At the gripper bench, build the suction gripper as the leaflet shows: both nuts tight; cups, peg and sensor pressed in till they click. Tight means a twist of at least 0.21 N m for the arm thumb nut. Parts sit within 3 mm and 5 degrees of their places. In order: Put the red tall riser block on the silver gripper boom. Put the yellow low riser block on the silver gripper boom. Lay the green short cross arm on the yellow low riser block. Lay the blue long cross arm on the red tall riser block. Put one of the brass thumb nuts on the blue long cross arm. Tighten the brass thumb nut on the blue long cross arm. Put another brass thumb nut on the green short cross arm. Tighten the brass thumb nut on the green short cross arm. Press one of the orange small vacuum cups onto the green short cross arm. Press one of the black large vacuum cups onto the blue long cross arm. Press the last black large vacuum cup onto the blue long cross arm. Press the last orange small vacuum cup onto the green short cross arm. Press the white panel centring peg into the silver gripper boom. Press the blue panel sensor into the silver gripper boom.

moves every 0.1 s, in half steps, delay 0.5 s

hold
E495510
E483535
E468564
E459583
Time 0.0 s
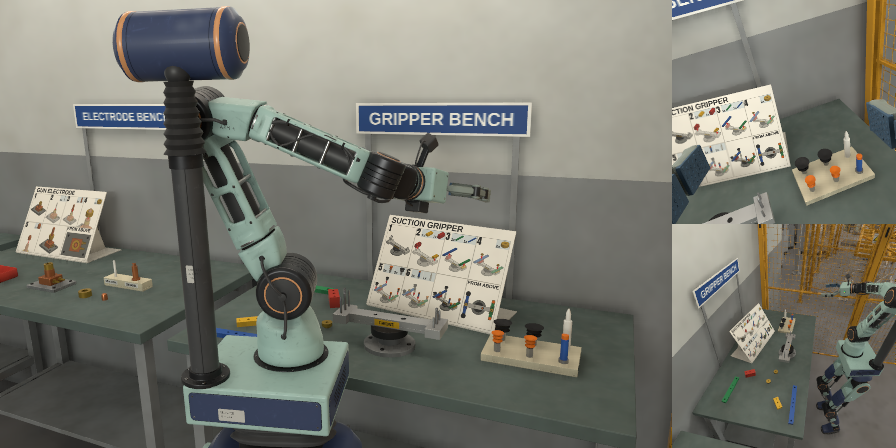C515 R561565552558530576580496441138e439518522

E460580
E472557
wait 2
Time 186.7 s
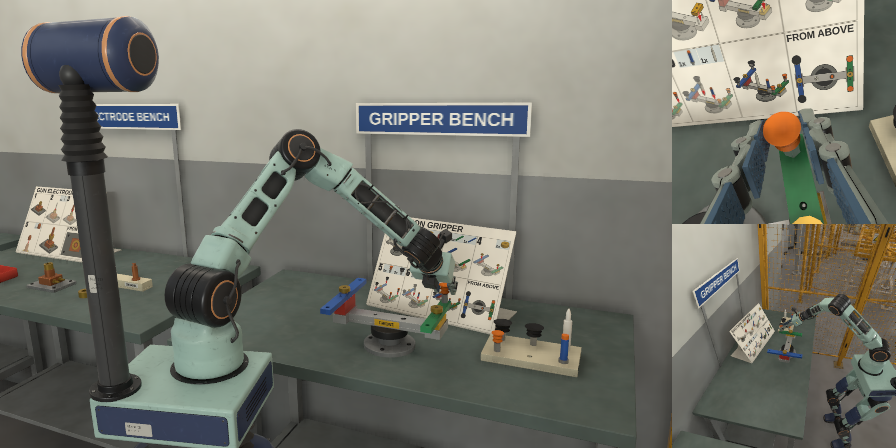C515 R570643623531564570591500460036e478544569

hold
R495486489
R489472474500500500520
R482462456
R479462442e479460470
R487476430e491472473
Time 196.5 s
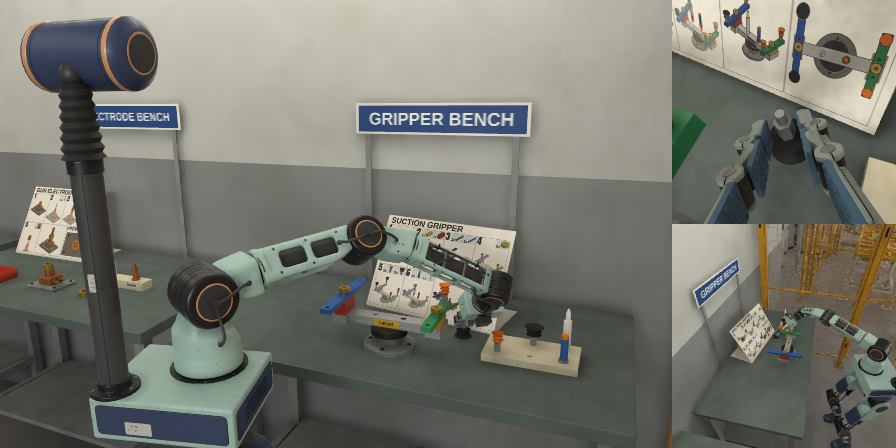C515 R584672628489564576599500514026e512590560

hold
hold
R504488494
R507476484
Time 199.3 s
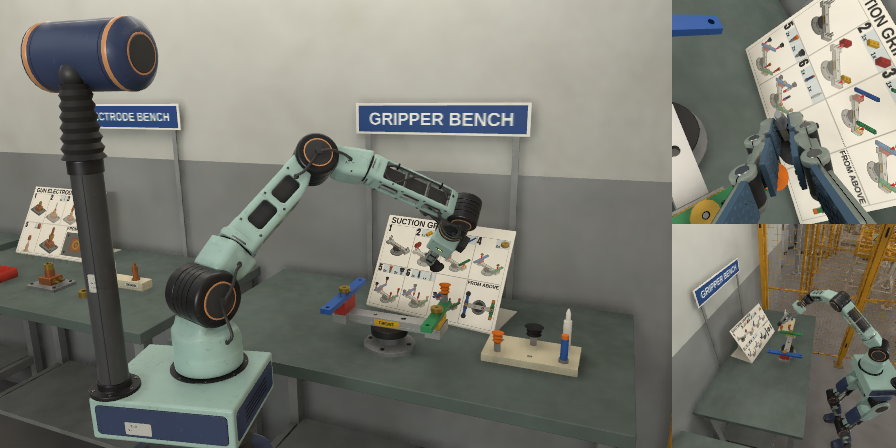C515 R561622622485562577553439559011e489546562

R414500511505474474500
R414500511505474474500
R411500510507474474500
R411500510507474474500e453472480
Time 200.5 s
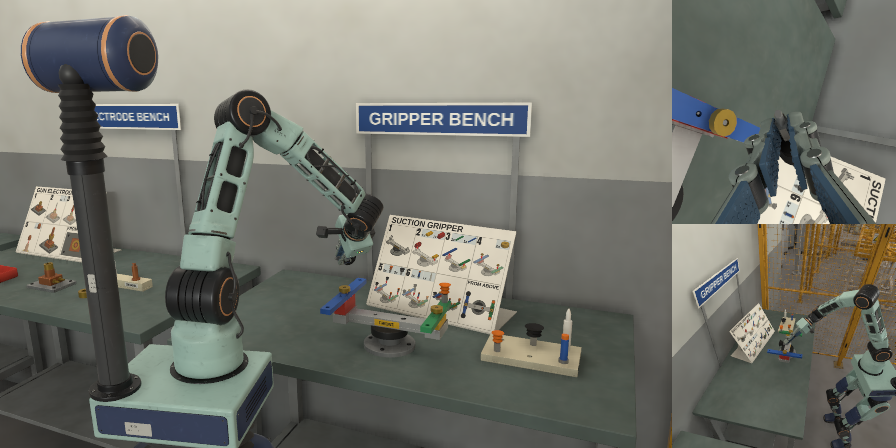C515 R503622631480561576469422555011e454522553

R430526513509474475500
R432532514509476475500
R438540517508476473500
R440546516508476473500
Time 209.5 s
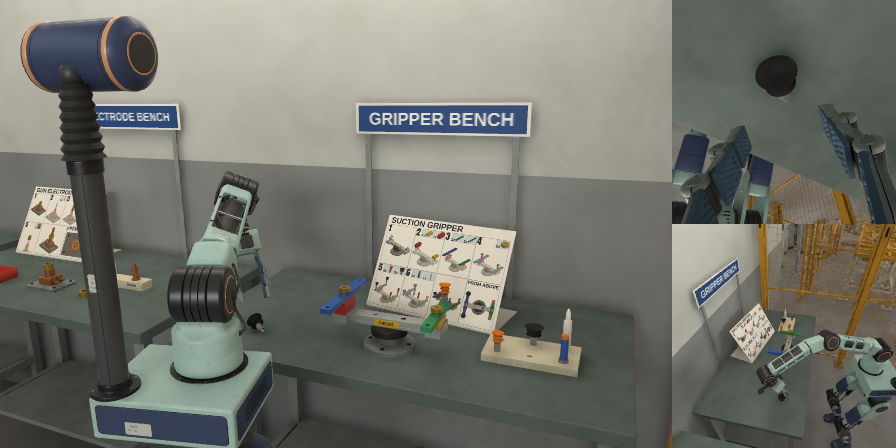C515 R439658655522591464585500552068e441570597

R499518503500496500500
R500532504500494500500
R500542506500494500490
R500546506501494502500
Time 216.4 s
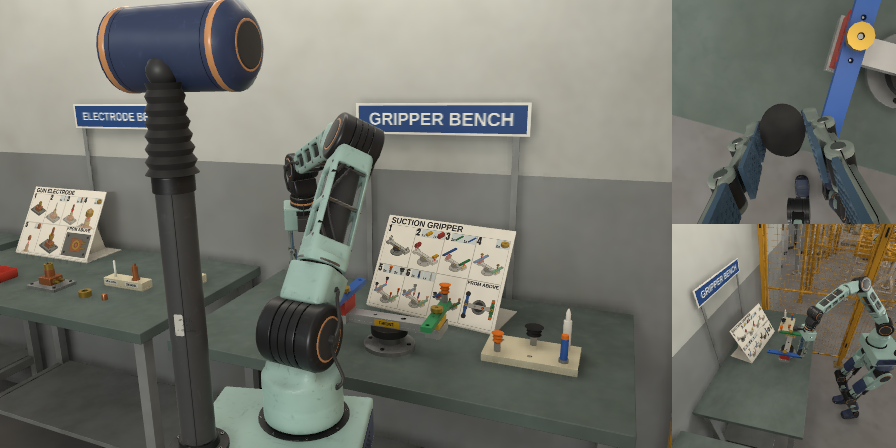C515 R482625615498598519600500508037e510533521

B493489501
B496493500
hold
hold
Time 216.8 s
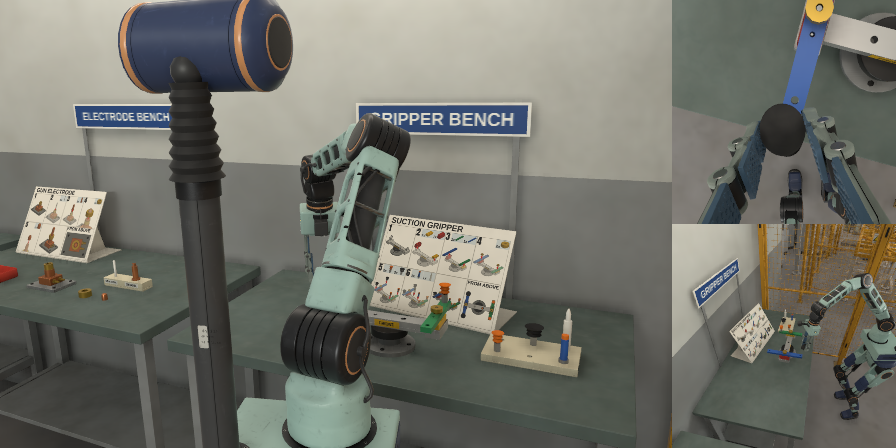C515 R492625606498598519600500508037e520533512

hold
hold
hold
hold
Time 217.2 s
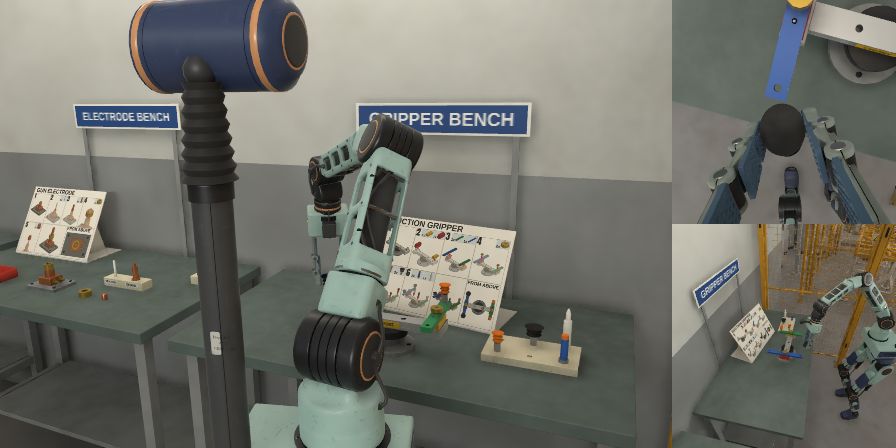C515 R496625602498598519600500508037e525533508

R498502501504504500500
R497502503511508500500
R496504506519514499500
R494506507523520499500
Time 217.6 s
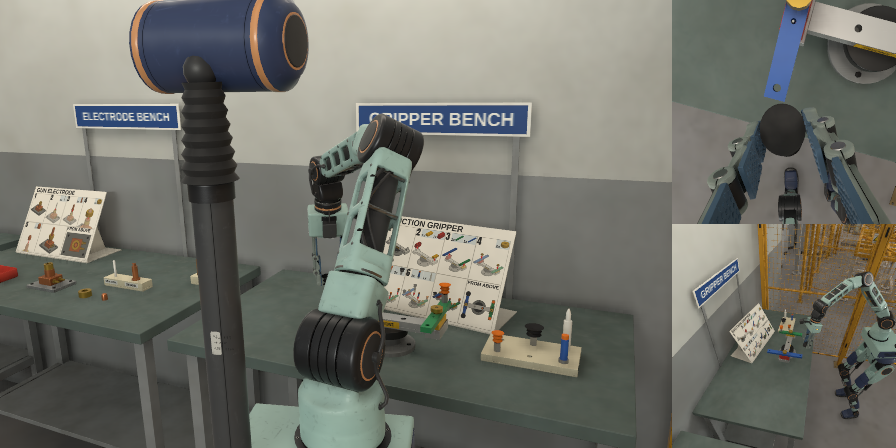C515 R496625602498598519600500508037e525533508

R490506508526522500500
R493504509527522498500
R495504509526522496500
R494504507526522496500
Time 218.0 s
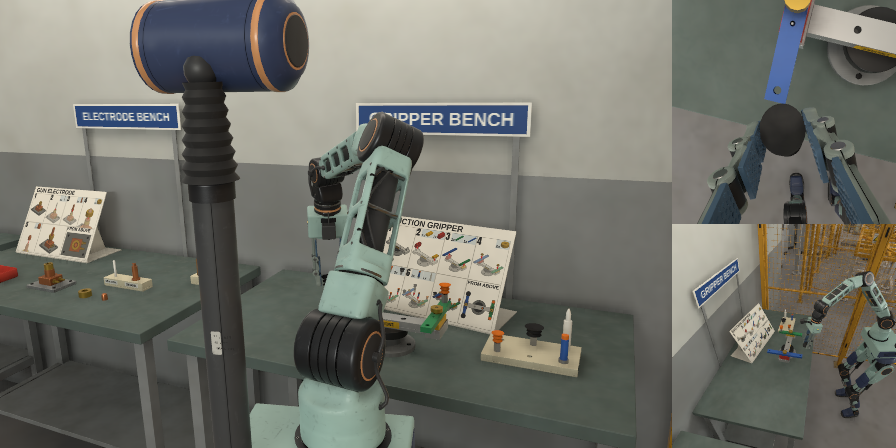C515 R496626602499597522600500505037e524532506

R494504507528522495500
R495504509527520493500
R493502509526520494500
R495502509523520493500
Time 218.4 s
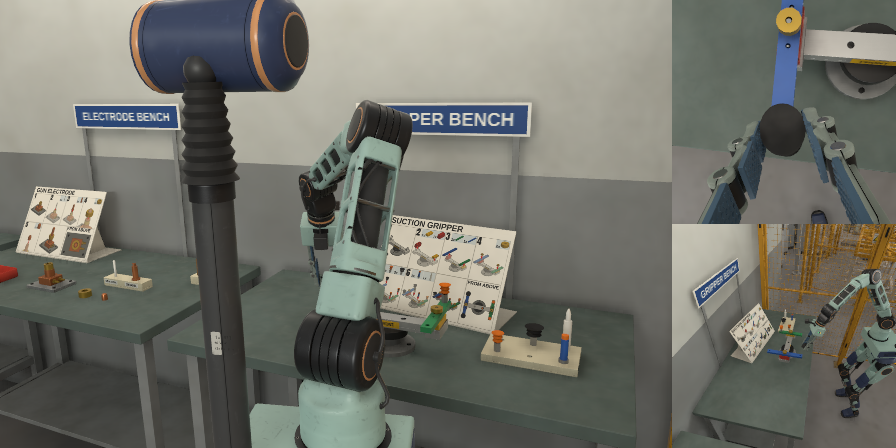C515 R494627604505591540599500489037e518526500

R494502507521518494500
R495502504517514493500
R497500503511510496500
R499500503507506497500
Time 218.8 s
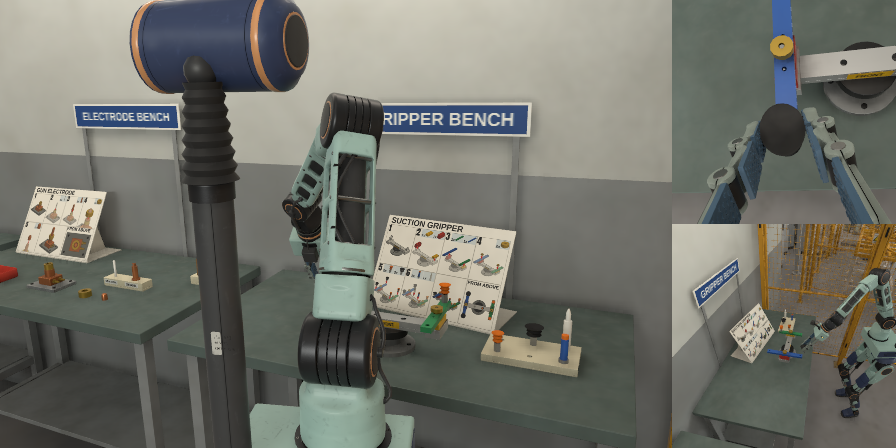C515 R492628606515581556597500474037e506522496

R501504502504504499500
R500512500
R500514500
R500512500
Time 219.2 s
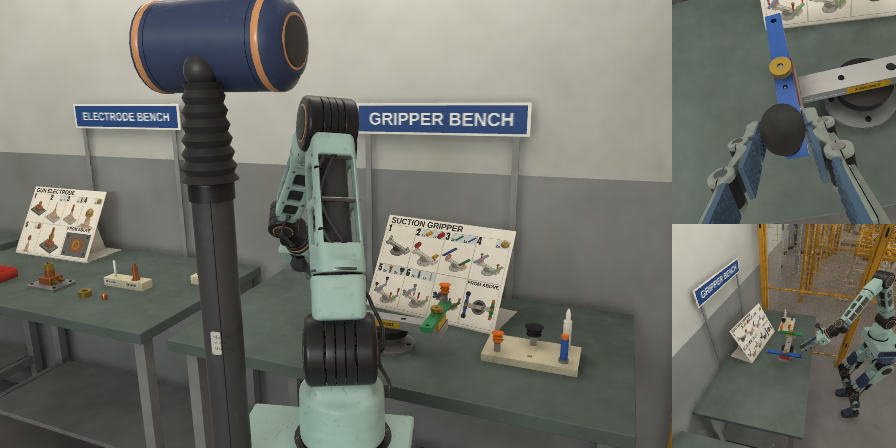C515 R491629607527571565593500462037e497522497

R500508500
hold
hold
hold
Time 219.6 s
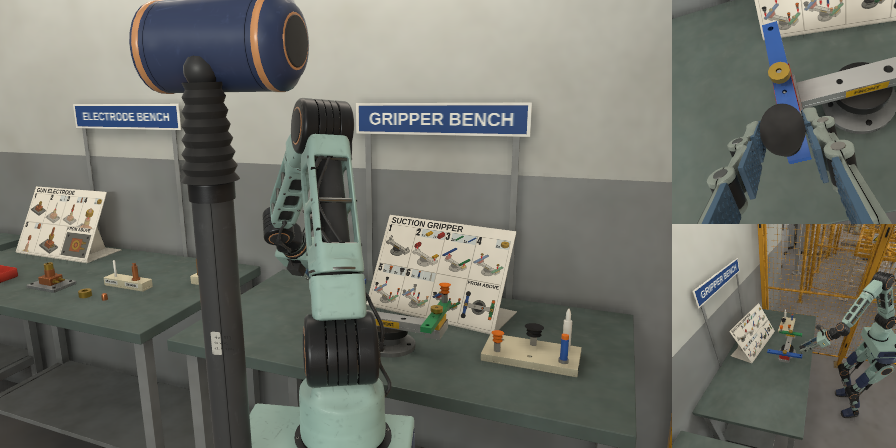C515 R490630607530568567591500459037e495523499

R503502503
R507506506
R508508510497500499500
R506508509
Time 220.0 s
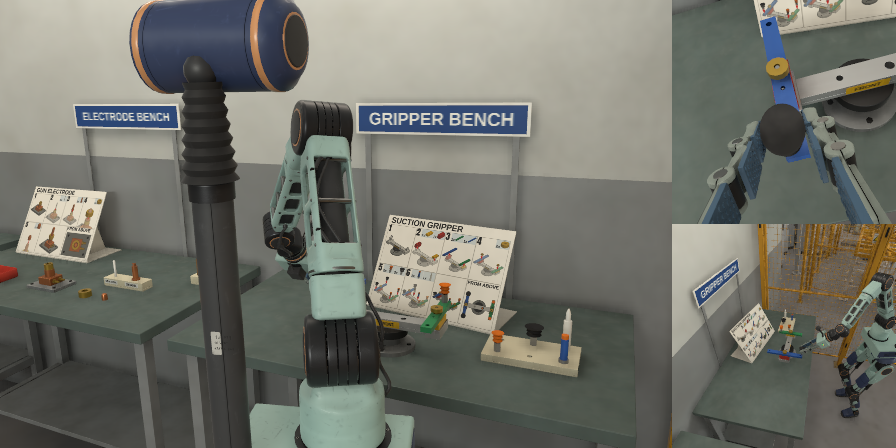C515 R490632607530569566591500459037e495524500

R502512506
R501514502
R500514500
R500514500
R500510500
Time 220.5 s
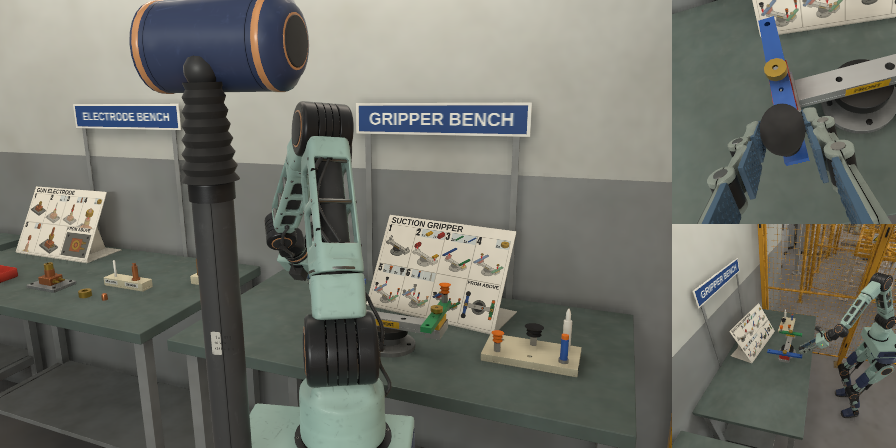C515 R492633608530569566591499459037e496525501

hold
hold
hold
R500504500
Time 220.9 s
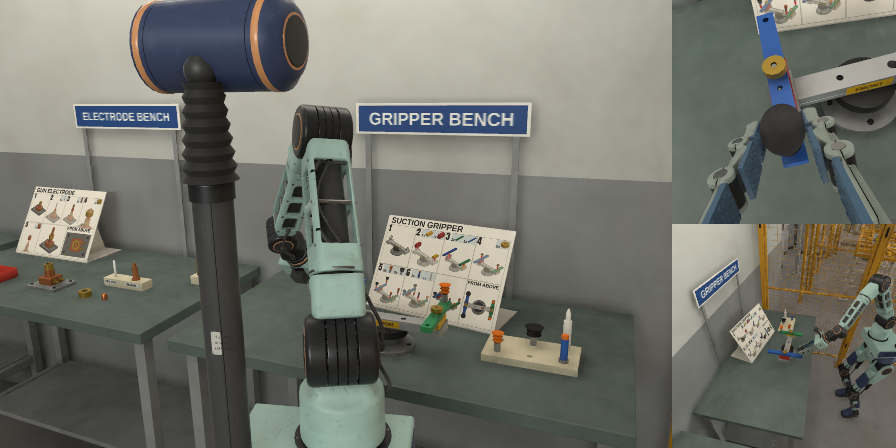C515 R492636609530569566591499459037e495526503

R500508500
R500514500
R500520500
R500524500
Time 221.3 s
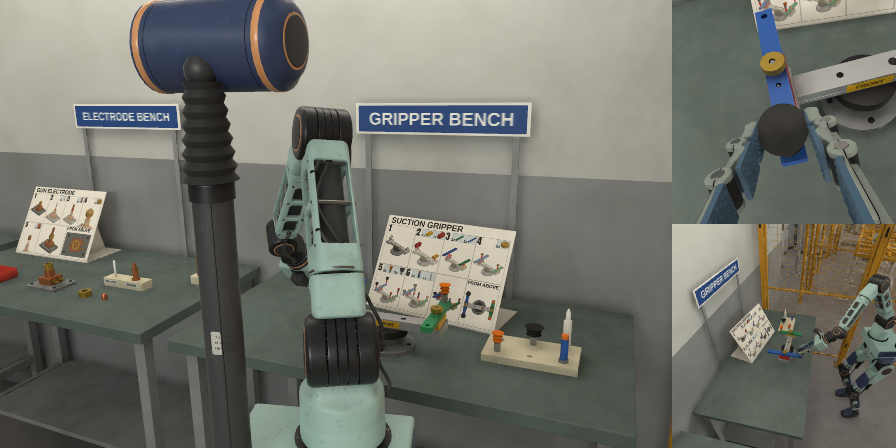C515 R492637609530569566591499459041e495527504

R500526500
hold
hold
R500516500
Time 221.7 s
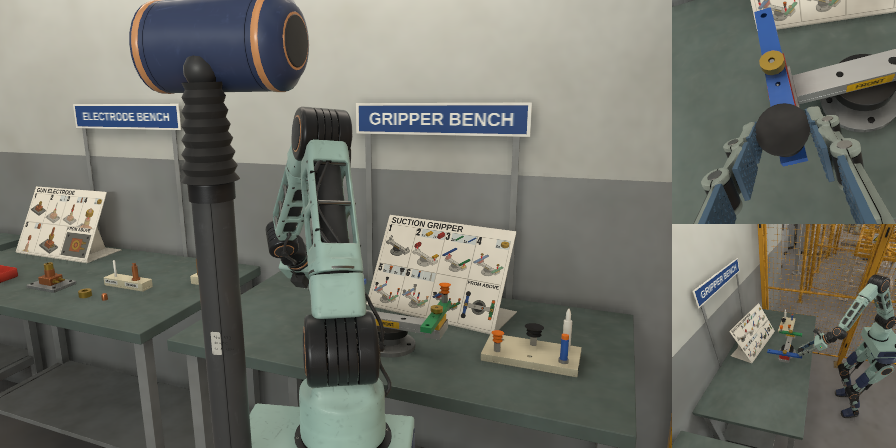C515 R492638609530569566591499459044e495527505

R500508500
R500500500
R500492500
R500490500
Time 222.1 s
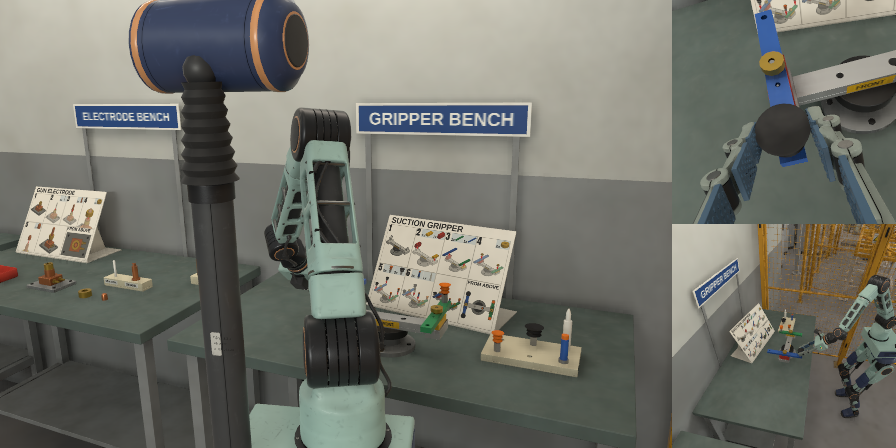C515 R492638609531568567591499459045e494528505

hold
hold
R500490500503500501519
hold
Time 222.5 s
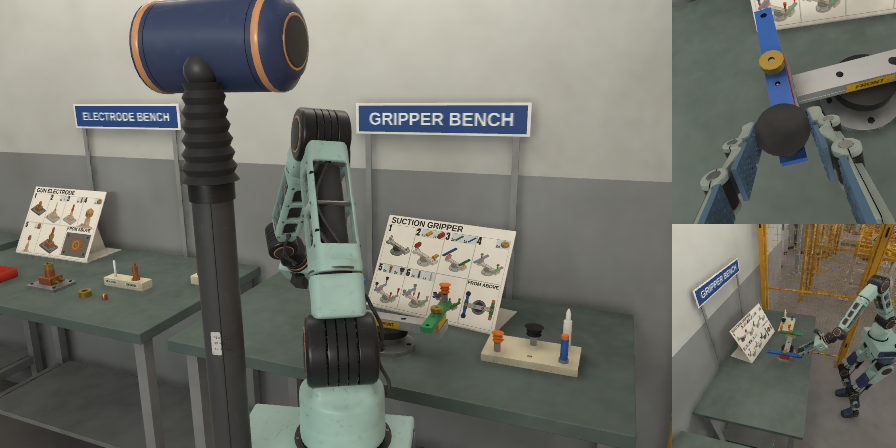C515 R492638609530569566591498459045e495527505

hold
hold
hold
hold
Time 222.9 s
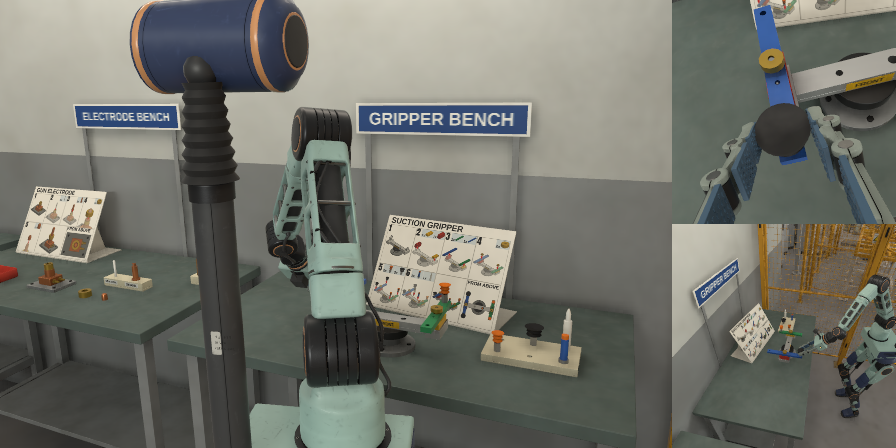C515 R492638609530570565591498459045e495527504

hold
hold
R496488491
R492472480500500500504
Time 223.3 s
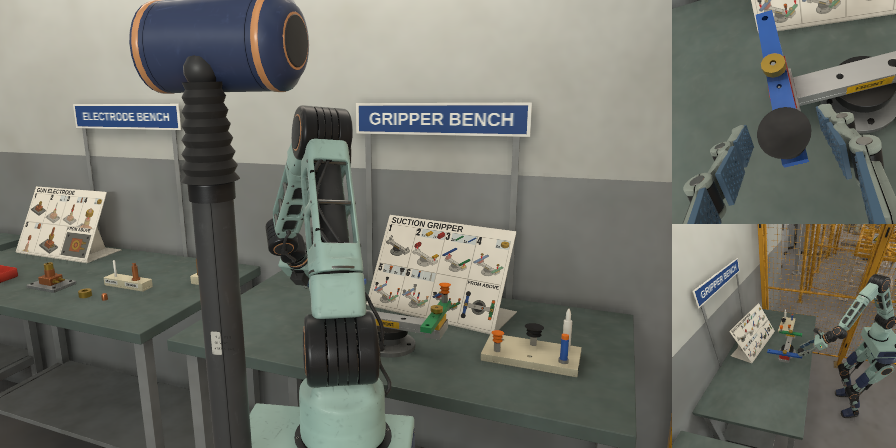C515 R492637609530569566591499459065e495526504

R487452467
R491444461
R531458475500506500500
R577482493502512499500
R602498507502514499500
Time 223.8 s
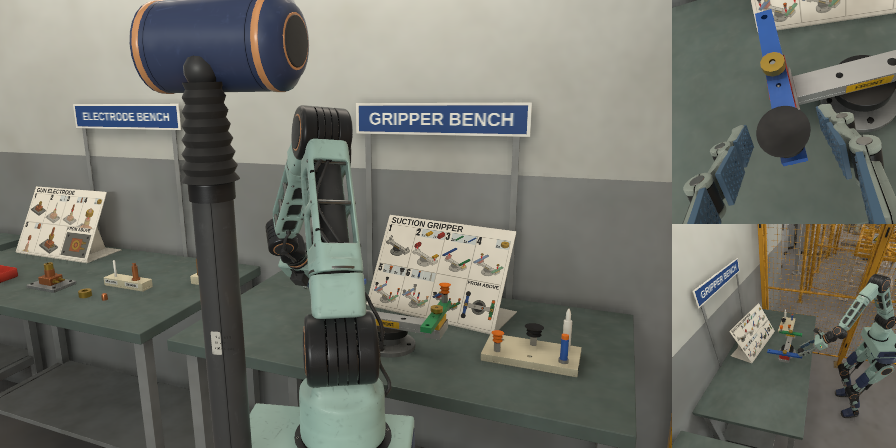C515 R492636608530569566591499459065e495526503

R606500507502514499500
R605498505502514499500
R603500504502514499500
R603500504502514499500
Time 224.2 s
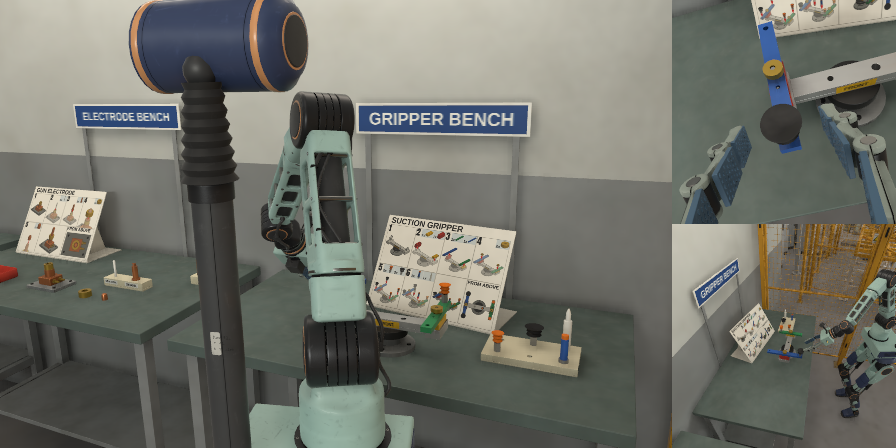C515 R492625602531569566591499458069e496520493

R603500504503514497500
R607500504503514497500
R605500505502512499500
R605504505502512499500
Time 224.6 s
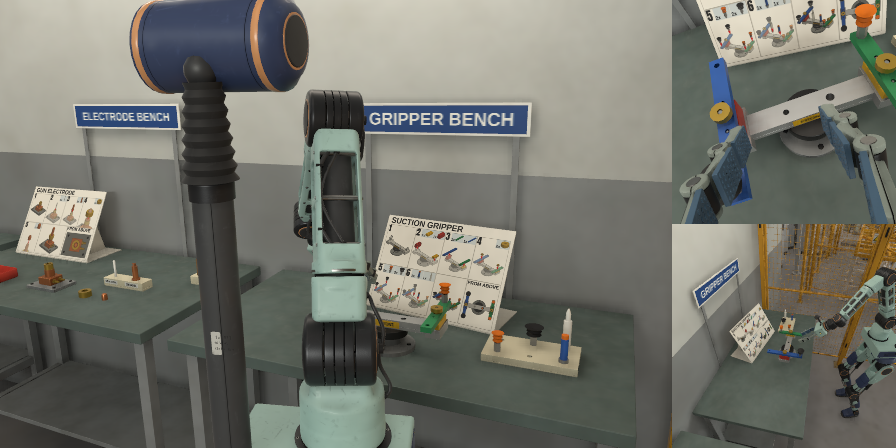C515 R515625602538568563586500449069e501519492

R601510505504514499500
R599514506504514499500
R597522504503514497500
R595530505503514497500
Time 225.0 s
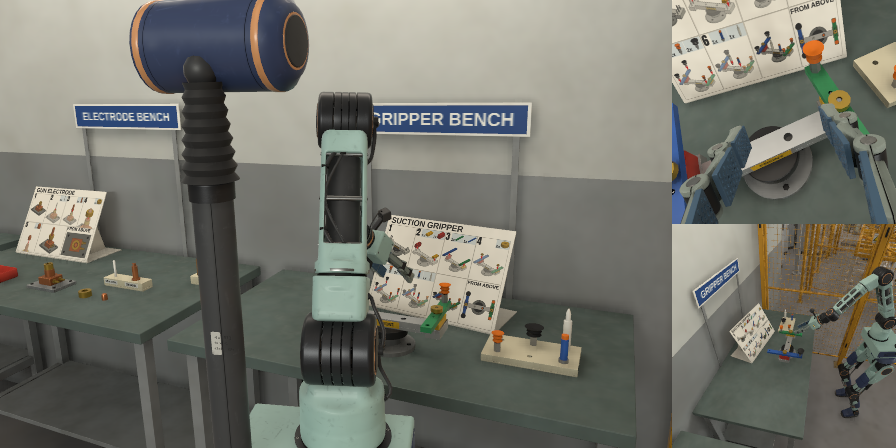C515 R538625603545566560580499440069e506521494

R595536505504514499500
R590544505504512499500
R590548505503514497500
R590552505501514497500
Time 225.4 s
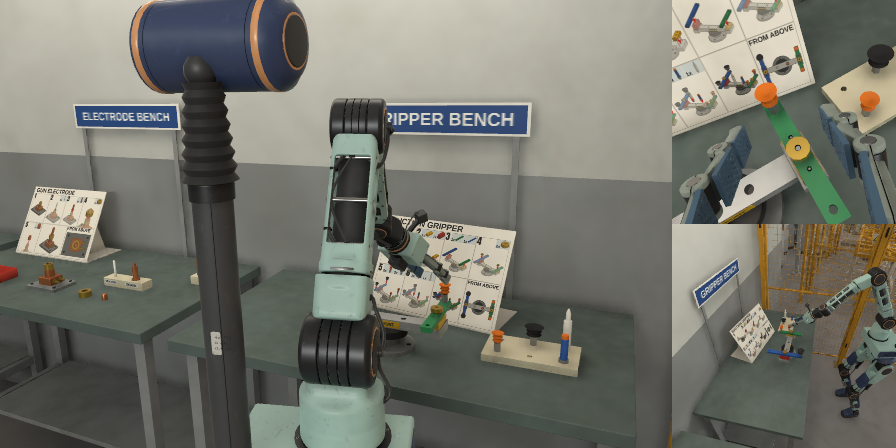C515 R561627604551565556574500432069e512524498

R588552506502512499500
R590554503504514499500
R586552504503514497500
R573546505503510497500
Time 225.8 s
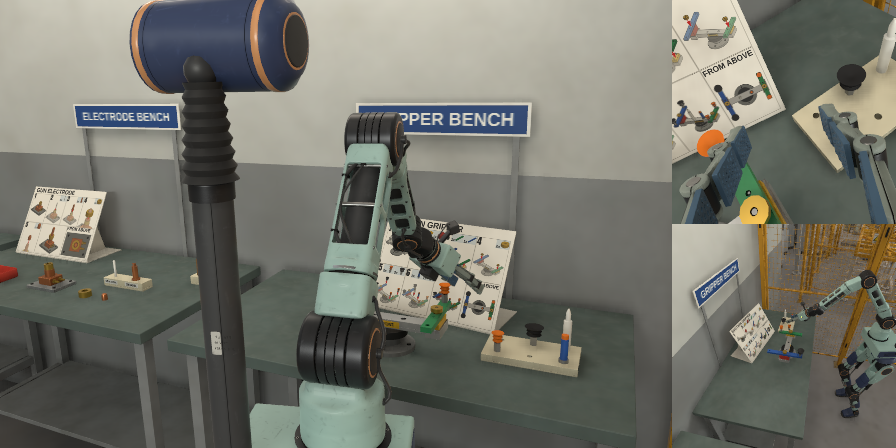C515 R580634604557563552567500426069e519531507

R559536502502508499500
R541524501502506499500
R522512502
R509506501
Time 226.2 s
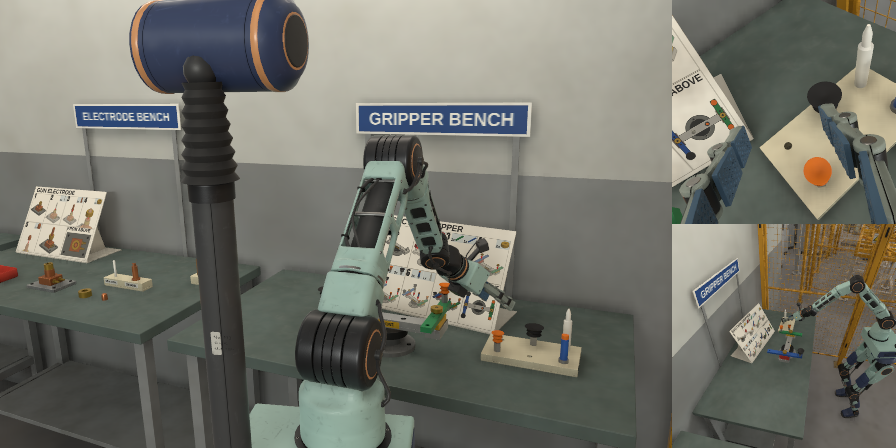C515 R600646605563562546559500419069e528542516

R503502501500502500500
hold
hold
R506506493
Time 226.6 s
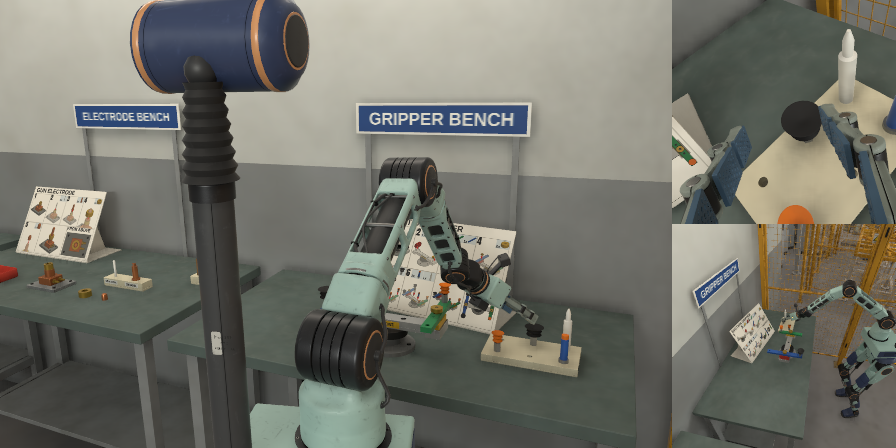C515 R616656605567561542552501415069e534552521

R513516490500500500490
R521528494
R522534502
R523536508
